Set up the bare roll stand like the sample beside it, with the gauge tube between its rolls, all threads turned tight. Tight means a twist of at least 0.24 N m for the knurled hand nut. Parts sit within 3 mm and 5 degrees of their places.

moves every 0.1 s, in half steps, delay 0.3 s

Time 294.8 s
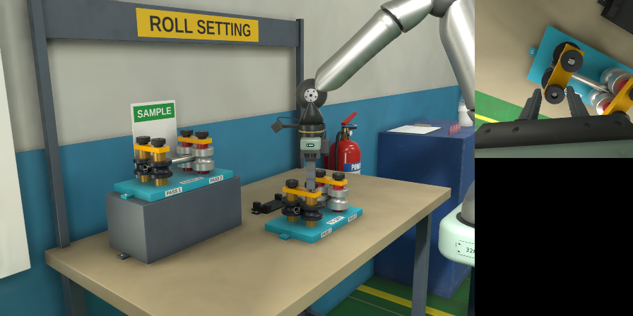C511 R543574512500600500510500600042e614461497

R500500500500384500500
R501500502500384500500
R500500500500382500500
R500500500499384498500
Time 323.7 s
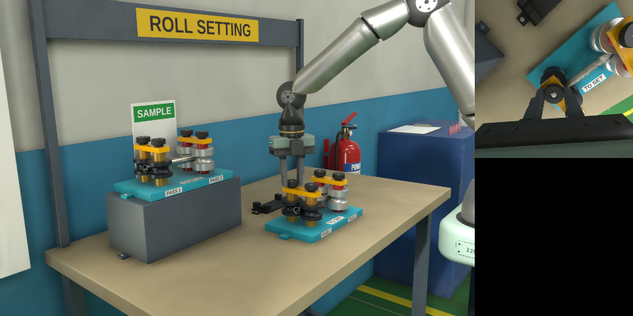C511 R532575523500600500599500517032e603466497

R498500501500554500500
R498500501500548500500
R500500500500538500500
R499500498500522500500
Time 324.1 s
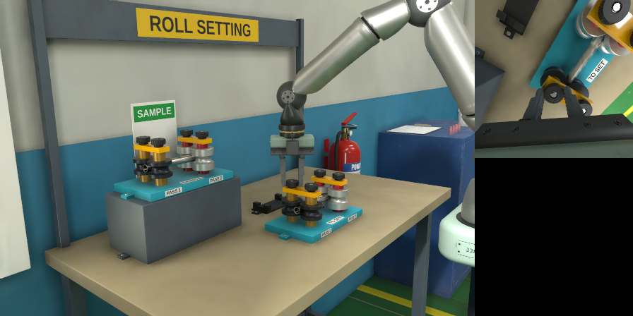C511 R532575522500600500598500481033e602467494

hold
hold
R500500500500516500500
R500500500501532502500
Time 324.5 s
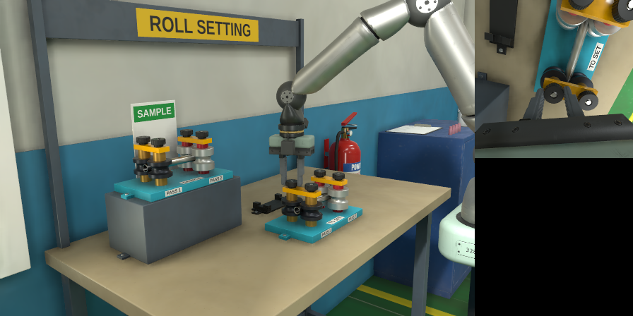C511 R532575522500600500592500460032e602467493

R500500500501538502500
R501500502500538500500
R501500502500524500500
R500500500500510500500
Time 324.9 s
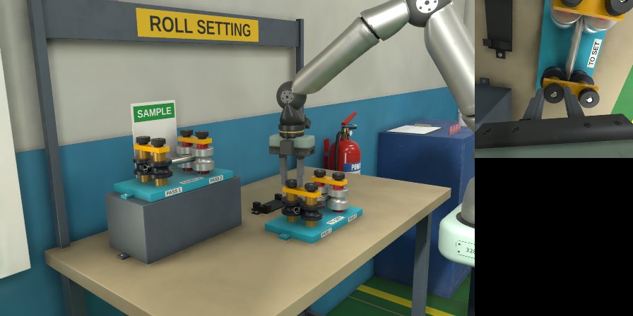C511 R532575522500600500585500447033e602467492

hold
hold
R500500500500502500510
R500500500500502500509
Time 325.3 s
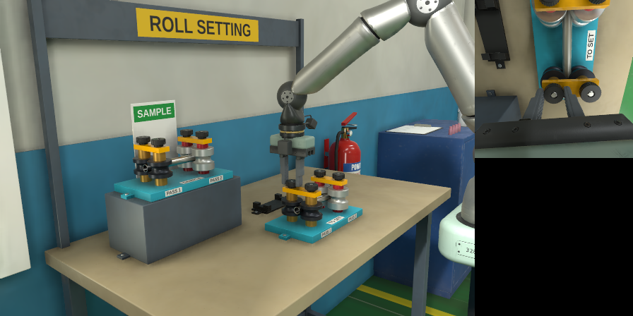C511 R532575522500600500577500436033e601467491

hold
hold
R500488500
R500470500
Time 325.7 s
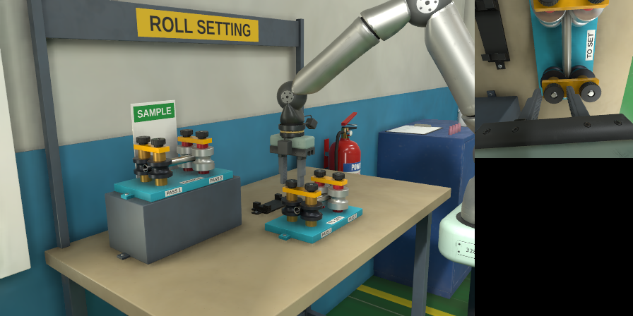C511 R532575523500600500577500436042e601467491

R504446500
R514422496
R530410491
R545410488
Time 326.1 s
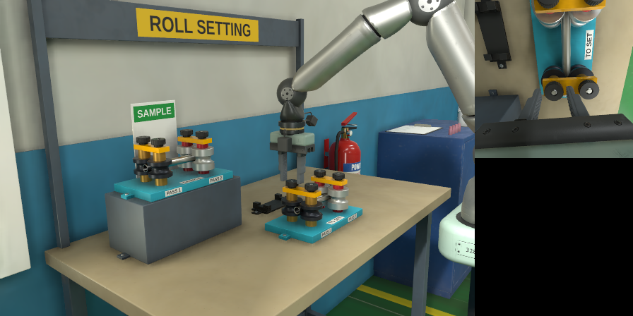C511 R532571522500600500576500436042e605465491

R554420487
R552434486
R544456486
R532478491
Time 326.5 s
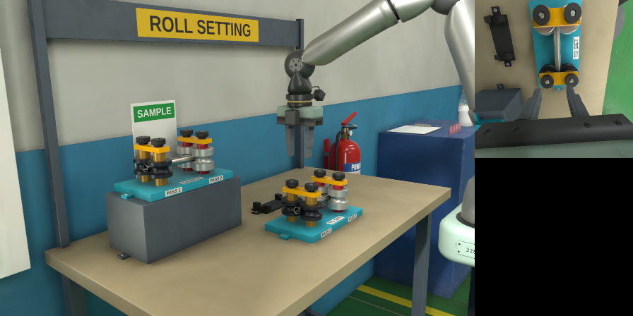C511 R540551521499600500576501436042e621459489

R518492495
R508498497
hold
R500500500
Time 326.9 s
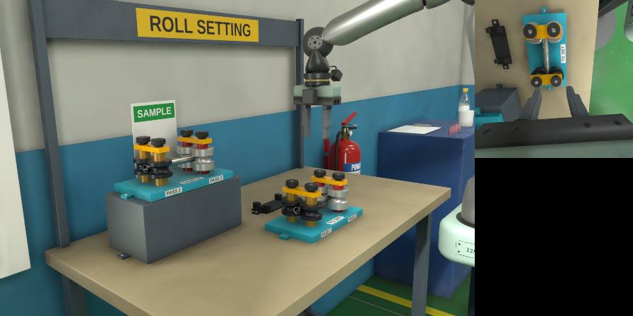C511 R549543518499600500576501436042e630457488

hold
hold
hold
hold
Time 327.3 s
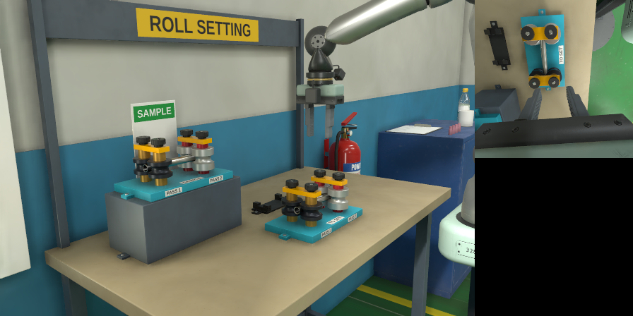C511 R549543518500600500576500436042e630457488

hold
hold
hold
hold
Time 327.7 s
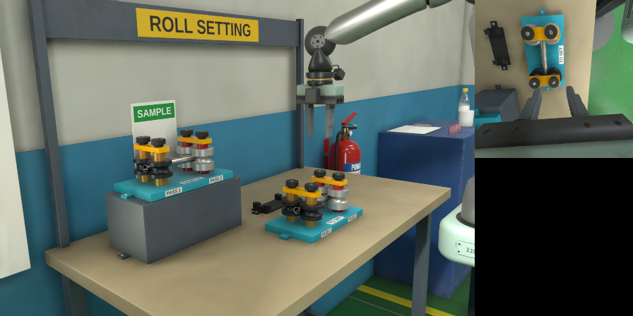C511 R549543518500600500576500436042e630457488

hold
hold
hold
hold
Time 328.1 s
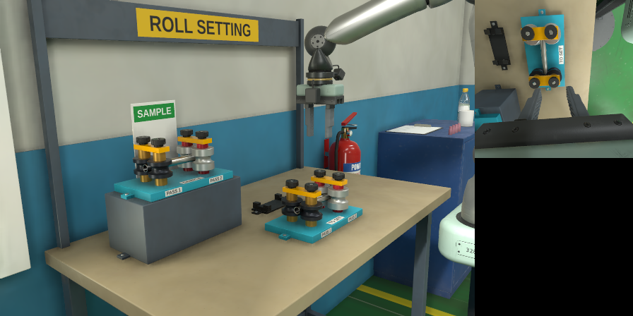C511 R549543518500600500576500436042e630457488

done
